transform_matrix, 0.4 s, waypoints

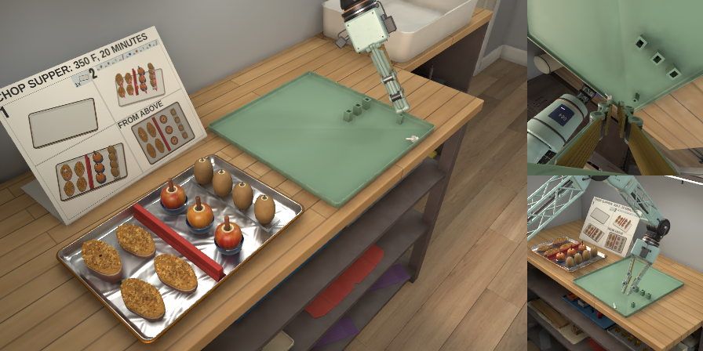R 698 -162 89, -60 -3 -80, 43 -85 -29, 14. Camera 211 810 728, 54 -53 -65, -71 -71 -1
matrix: 0.674 0.434 -0.598 0.698 0.523 -0.852 -0.028 -0.162 -0.521 -0.294 -0.801 0.089; gripper: 0.014

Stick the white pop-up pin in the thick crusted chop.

matrix: 0.536 0.746 -0.395 0.672 0.830 -0.552 0.084 -0.136 -0.155 -0.372 -0.915 0.088
